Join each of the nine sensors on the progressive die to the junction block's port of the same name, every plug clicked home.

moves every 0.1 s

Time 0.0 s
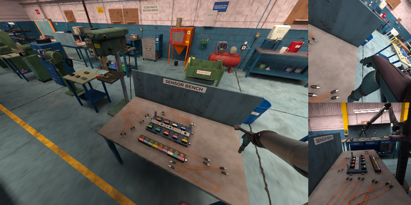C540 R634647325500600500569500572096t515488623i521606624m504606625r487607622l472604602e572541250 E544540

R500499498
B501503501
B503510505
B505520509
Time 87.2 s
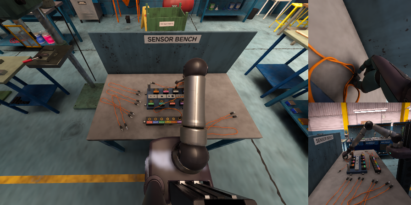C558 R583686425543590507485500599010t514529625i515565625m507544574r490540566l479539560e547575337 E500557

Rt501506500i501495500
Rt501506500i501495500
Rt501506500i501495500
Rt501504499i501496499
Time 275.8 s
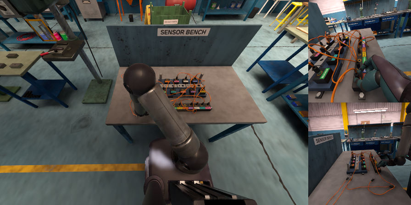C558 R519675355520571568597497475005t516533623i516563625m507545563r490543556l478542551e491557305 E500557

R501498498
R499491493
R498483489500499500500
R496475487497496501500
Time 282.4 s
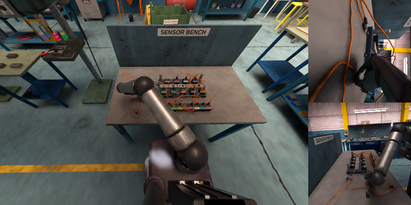C558 R485687373551572453568500574002t515534624i516559626m506543570r490540562l479539556e491591328 E500557

Rm500500497r500500497l500500498
Rm500500497r500500497l500500498
R501499499m500500497
R501498499
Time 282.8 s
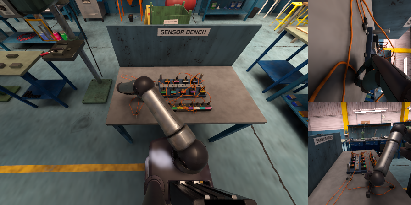C558 R485687373551572453568500574003t515534624i516559626m507544566r491540559l479540553e491591328 E500557

R501496499m500501497r499501499l500501499
R501492499
R501489499
R501486499r500501499l500501499
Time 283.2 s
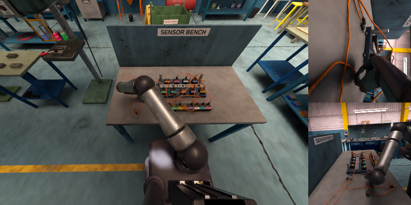C558 R485685373551572453568500574003t515534624i516559626m507545564r490541558l479541552e491590327 E500557

R501486499
R501487499
R501491499
hold
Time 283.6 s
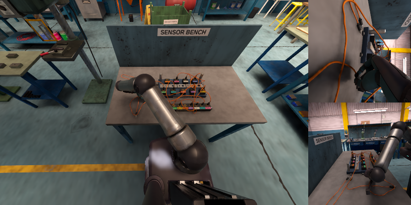C558 R485681373551572453568500574003t515534624i516559626m507545564r490542557l478541551e492587327 E500557

hold
hold
R502488499501500501500
R503476499504500501500
R506462499509501502500
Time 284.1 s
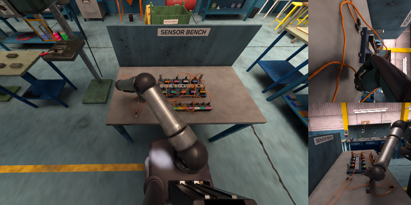C558 R485678373551573454568499574003t515534624i516559626m507545564r490542557l478541551e493584326 E500557

R509455499514502504500e510454482
R512448499519502505500
R514443499522502506500
R516440499523501506500
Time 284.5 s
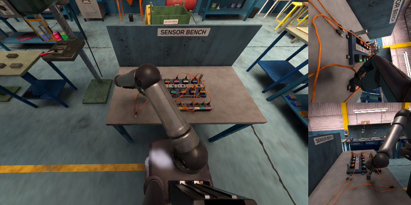C558 R488662373546583468569489571003t515534624i516559626m507545564r490542557l478541551e497567319 E500557

R518439499523501506500
R522440500523500507500
R528442501523499508500
R539449504522499509500
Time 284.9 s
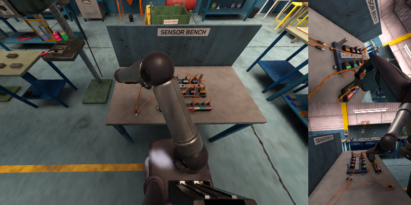C558 R495642375539592492571476566003t515534624i516559626m507545564r490542557l478541551e507549307 E500557

R550457507521498510500
R561471510521498511500e537466462
R566483511520497512500
R570492511519497513500
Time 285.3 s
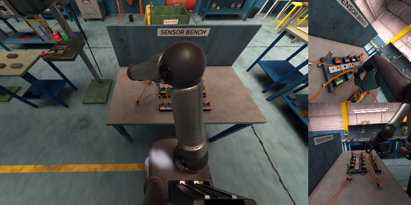C558 R512631379527595516573469561003t515534624i516559626m507545564r490542557l478541551e519536294 E500557

R570497511518497515500t501509497r500501499
R571499511517498517500t501511497i501491497
R571500511516498518500t502512496i502489496m500500499
R569502511514498519500t502513495i502487495
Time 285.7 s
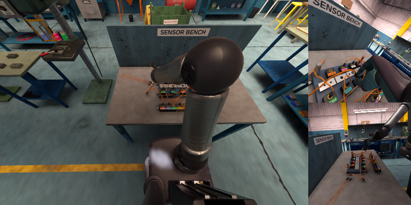C558 R535631385509593536577471557003t515534624i516559626m507545564r490542556l478541551e529531287 E500557

R567505511513498520500t502515495i502486495
R559512509511499519500t502517494i503485494
R551519507510499518500e526504516
R542528505509500517500e537509525
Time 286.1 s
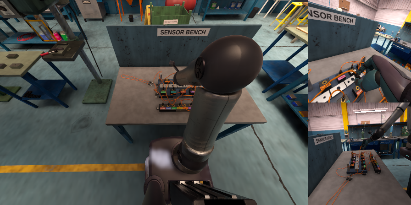C558 R554634389489587548581480555002t515534624i517558625m507545563r490542556l478541551e536531288 E500557

R534537503509501518500
R526544503510501519500t503516495
R519548502510501520500i501486495
R514547501510501520500i502485494
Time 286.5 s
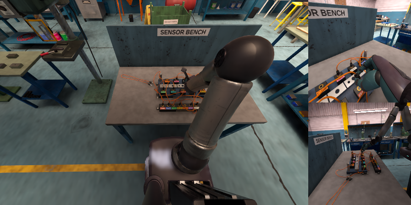C558 R564648391472578557585492553002t514534624i516558625m507545563r490542556l478541551e553537299 E500557

R509542500508502516500t504517494
R506535499506502511500
R503528499t504513496i501488496r500501499
R501521499t503508498i500493498
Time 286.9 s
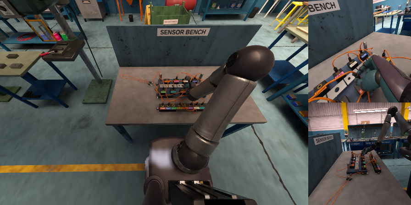C558 R566660391463568563586501551002t515534624i517558625m507545563r490543556l478541551e568547308 E500557

R500512499t503507498i500494498
Rt502507498
Rt500508498i501492498r500500501
Rm500500501
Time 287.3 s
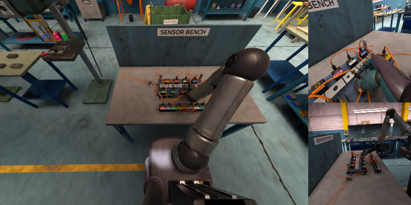C558 R566663391462568563586501551003t515534624i516559625m507545563r490543556l478541551e569549311 E500557

hold
hold
hold
hold
R499499499
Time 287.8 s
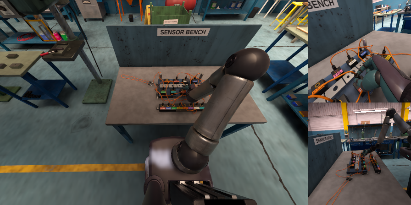C558 R566664391463568563586501550003t514534624i516559626m507545564r490543557l478542551e569549311 E500557

hold
hold
hold
R501501499502499503500
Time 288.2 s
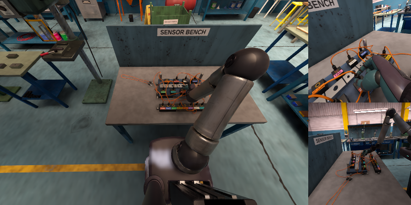C558 R566663391462568563586501551003t514534624i516559626m507545564r490543557l478542551e569549311 E500557

R501502499504499506500
R502503499505500508500
R502503499506500509500
R501503499506500509500
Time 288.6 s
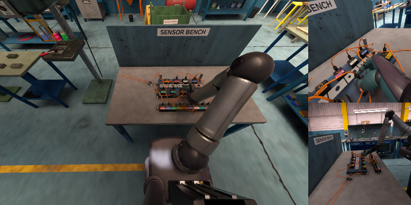C558 R566664391457561567586505551003t514534624i516559626m507545564r490543557l478542551e575552311 E500557

R502503499505500508500
R501502499504500506500
hold
hold
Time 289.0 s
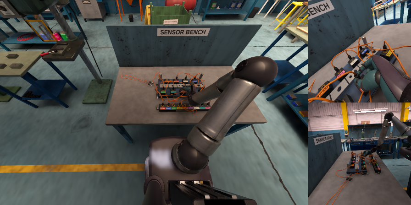C558 R566665391453555569585509551003t514534624i516559626m507545564r490543557l478542551e580555310 E500557

R500499499
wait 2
R500500499501500501500
R501500499501500502500
R501501499
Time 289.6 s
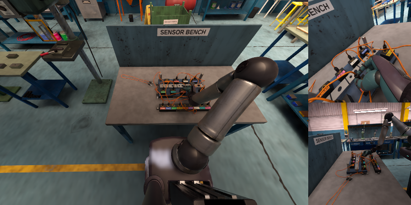C558 R566665391452554569585509551003t514534624i516559626m507545564r490543557l478542551e581556310 E500557

R501501499
R500502499
R500503499
R500504499501500500500
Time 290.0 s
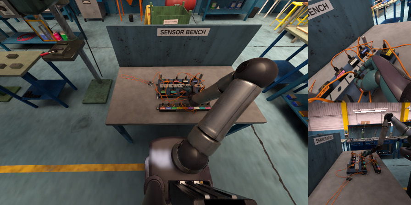C558 R566666392452554569585509551003t514534624i516559626m507545564r490543557l478542551e582557311 E500557

R500504498502500498500
R499504498502500497500t501510497i501490496
R499504498502500496500t501512497i501488496m500500499r499500499
R499504499t501514496i502487496
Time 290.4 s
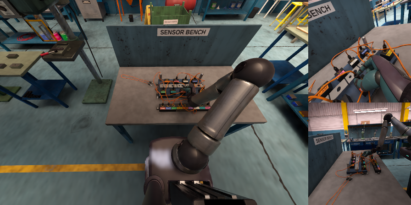C558 R566666392454554571585506552003t515533624i516558625m507545564r490543557l478541551e582558312 E500557

Rt501516495i502486495
Rt501518494i503484494
Rt501519493i503483493
hold
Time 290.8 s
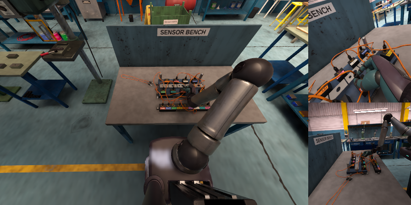C558 R566666392455554571586504552003t516533624i516557625m507545563r489543556l478541551e582558313 E500557

Rt501519494
R500502499498500499500t502526490i504477489
R499502499493500496500t502529488i505474487
R499503499492500493500
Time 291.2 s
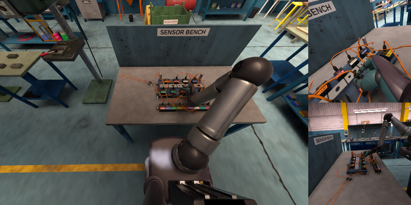C558 R566667392456557569586504551002t516533624i516556625m507545563r489543556l478541551e580557313 E500557

R498505499496500492500
R498507498500500492500
R498507497503500493500
R498508497503500493500
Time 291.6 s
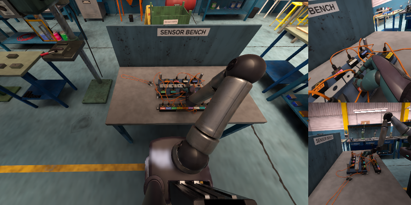C558 R566668392461561569586496551002t518533624i516556625m507545563r489543556l478541551e576557315 E500557

R498510497503500494500
R499509497502500495500
R499507498
hold
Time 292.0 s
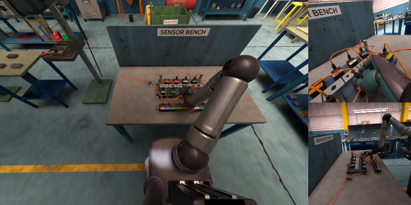C558 R566669391465561571585490551002t519534624i516557625m507545563r489543556l478541551e576559318 E500557

hold
hold
R500503499496500505500
R501500499494500509500
R501498500492499512500
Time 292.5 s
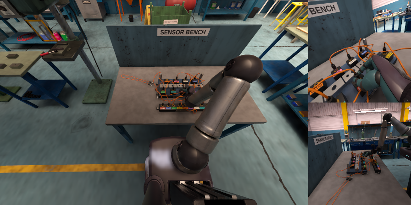C558 R566669391461561569586496551002t518533624i516557625m507545563r489543556l478541551e576558317 E500557

R501497500493499511500
R501498500495500508500
R500498499t501527490i504477490m500501500
Rt501518494i503485494l500501499
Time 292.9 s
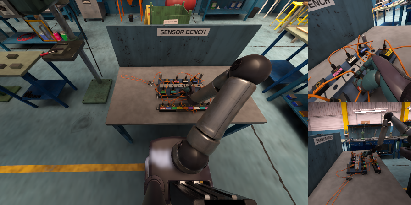C558 R566668391456561566586507551002t516534625i517557625m507545563r489543556l478542551e578555313 E500557

Rt501515496i502488496
Ri501487495
hold
Rt501514496i502488496m500500501r500500501l501499501
Rt501507497i501496498m500499505r500499502l500500503
Rt500499499i500504500m500498508r500499505l501498506
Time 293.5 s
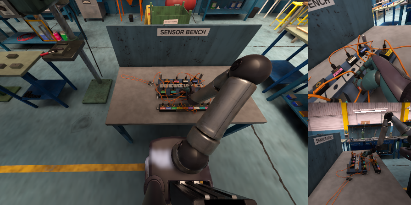C558 R566668391456561566586507551003t515533625i516558626m507545564r490543557l478542552e578555312 E500557

Rt500496500i499507500m500499509r500498505
Rt500495500i499507500m499500507
Ri499504500m499501506r500500502l500500502
Rt500499500m499501505r500500502l500500502
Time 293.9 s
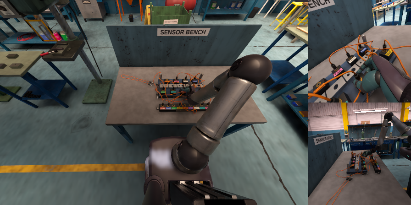C558 R566668391456561566586507551011t515529625i515565625m506543573r490541562l478540557e578555312 E500557

hold
R502495496r500500502
R506488491r500500502l501500501
R506475487500500498500
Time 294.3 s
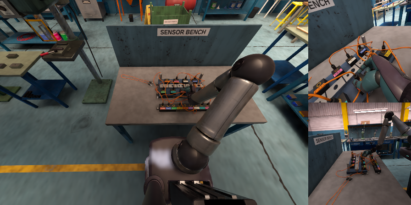C558 R567667390456561566586507551011t515529625i515565625m506544576r490541564l478540558e578554311 E500557

R504462485500502494500i500499500m501500500l500499501
R497450486500504489500r500499501l500499501
R489441490500506485500m500500498
R479440493499507484500
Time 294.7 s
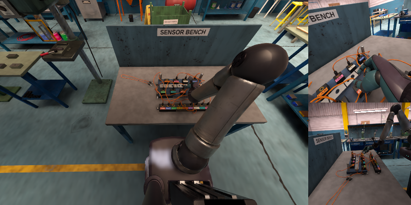C558 R566650386467566567588496547010t515529625i515565625m506544575r490540566l478539560e566541301 E500557

R468442495498508483500
R455452495498509484500
R444464494497509485500
R436478493496510487500
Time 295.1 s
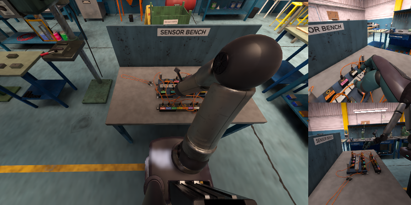C558 R552634385487572568590480538010t515529625i515564625m506544575r490540566l478539560e545532290 E500557

R433489492494510488500
R432496492493511490500
R432499491492511492500
R432500491492511494500
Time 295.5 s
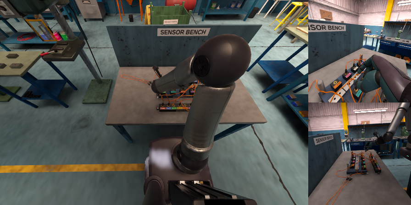C558 R530632383504578563591472529010t515529625i515564625m506544575r490540566l478539560e535533293 E500557

R433500492491510496500e475515528
R434503492491510498500
R435507492490510500500
R438516493490510502500
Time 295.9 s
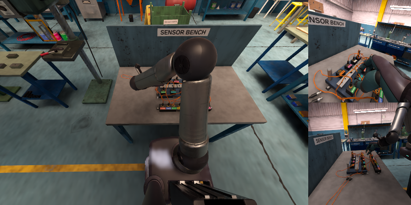C558 R511634380512583555593472522010t515529625i515564625m506544575r490540566l478539560e526539302 E500557

R444527494490510504500
R454539495490510506500
R465550497490510508500
R475557498490509510500
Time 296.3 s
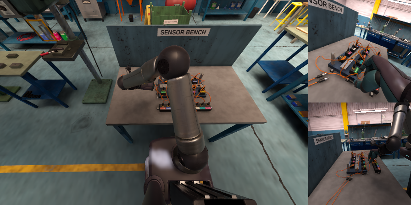C558 R492648378513590541597481512010t515529625i515564625m506544575r490540566l478539560e517549314 E500557

R482561499490509511500
R491562499490509512500
R502563499490508513500
R517557499492507511500
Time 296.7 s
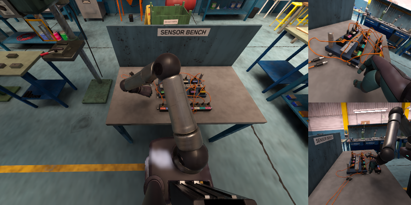C558 R489667378505595531600493504010t515529625i515564625m506544575r490540566l478539560e514561324 E500557

R533547499494504508500
R541534499
R543522499
R537513499
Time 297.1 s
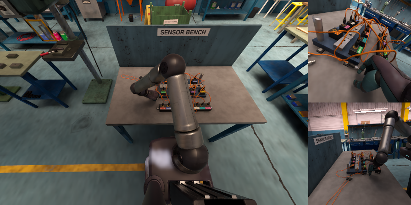C558 R502681377500597526600500501010t515529625i515564625m506544575r490540566l478539560e520565329 E500557

R529507499
R520503499
R512501499
hold
